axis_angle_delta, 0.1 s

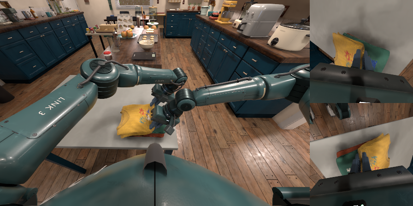R 362 8 879, 1 52 -85, -2 85 52, 7. L 502 10 881, 1 53 -85, -1 -85 -53, 8. Base. Head 0 46. Camera 110 0 1300, 69 0 -72, 0 -100 0

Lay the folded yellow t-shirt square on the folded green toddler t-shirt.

right position: 0.0 -0.6 -0.5; rotation: 0.80 0.60 -0.01 0.8; gripper: 0.4
left position: 0.1 -0.5 -0.5; rotation: 0.95 0.10 0.29 0.7; gripper: 0.7
base: 0.0 0.0 0.0
head: -0.1 0.0
